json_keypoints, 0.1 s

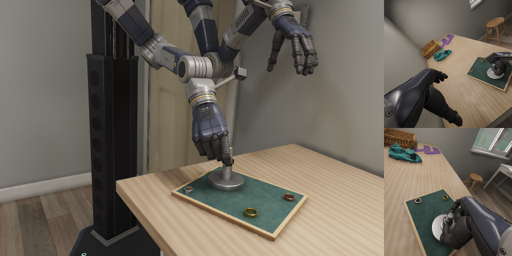R 553 -160 61, 29 24 -93, 63 -77 0, 12, tips 18 28 107, 18 64 108, 6 45 63, -10 43 56, -22 42 51. L 548 69 260, 3 -10 -99, -91 41 -7, 96, tips 15 12 123, 21 -106 124, 4 -106 125, -13 -107 122, -28 -104 102. Base. Camera 888 -683 323, -62 73 -29, 75 66 6
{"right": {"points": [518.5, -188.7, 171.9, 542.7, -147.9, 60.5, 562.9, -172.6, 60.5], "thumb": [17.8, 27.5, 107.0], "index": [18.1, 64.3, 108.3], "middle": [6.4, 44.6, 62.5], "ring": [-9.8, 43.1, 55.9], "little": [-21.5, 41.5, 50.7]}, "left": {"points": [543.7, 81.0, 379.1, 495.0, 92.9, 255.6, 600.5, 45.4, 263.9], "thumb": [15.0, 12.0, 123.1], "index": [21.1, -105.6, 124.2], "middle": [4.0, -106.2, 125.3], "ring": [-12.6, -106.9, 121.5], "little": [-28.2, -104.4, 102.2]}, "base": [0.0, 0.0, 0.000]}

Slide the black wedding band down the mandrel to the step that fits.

{"right": {"points": [518.9, -188.3, 162.5, 546.9, -152.1, 51.2, 559.5, -167.6, 51.1], "thumb": [17.8, 34.4, 103.9], "index": [19.5, 55.6, 104.4], "middle": [6.4, 44.7, 62.4], "ring": [-9.9, 43.3, 55.7], "little": [-21.2, 41.6, 50.6]}, "left": {"points": [543.5, 80.7, 379.2, 495.0, 92.7, 255.6, 600.5, 45.1, 264.0]}, "base": [-0.1, 0.1, 0.000]}
